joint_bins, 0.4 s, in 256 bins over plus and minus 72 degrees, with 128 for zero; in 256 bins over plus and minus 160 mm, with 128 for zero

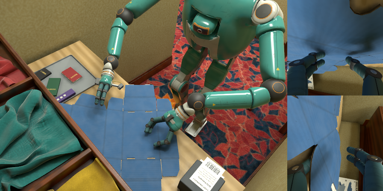R joints 65 41 -50 71 -35 -3 83, 741 -99 825, 82 54 -18, 4 26 97, 61, tips 0 -41 146, 12 37 146, -12 37 146. L joints 65 52 -51 90 37 -41 -51, 679 159 784, 71 -31 -64, 38 92 -2, 52, tips 0 35 145, 12 -32 144, -12 -34 146. Torso joints 417. Base. Camera 1088 451 1669, -48 -41 -77, -67 74 2

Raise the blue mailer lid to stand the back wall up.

129 128 129 127 123 131 123 115 128 129 127 128 128 128 128 128 128 128 128 128 128 128 128 128 109 128 128 128 128 127 129 128 128 128 128 128 128 128
